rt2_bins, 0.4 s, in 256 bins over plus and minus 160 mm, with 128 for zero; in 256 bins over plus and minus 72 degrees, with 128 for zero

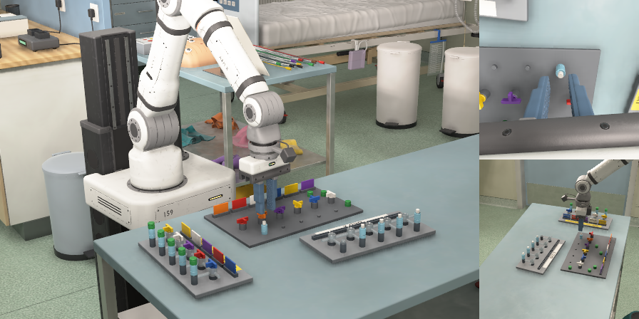R 534 -17 936, 1 0 -100, 0 -100 0, 22. Base. Camera 1713 -1031 1604, -74 59 -34, 63 77 -3

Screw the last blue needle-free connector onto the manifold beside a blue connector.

0 126 127 118 128 128 131 204 128 128 128
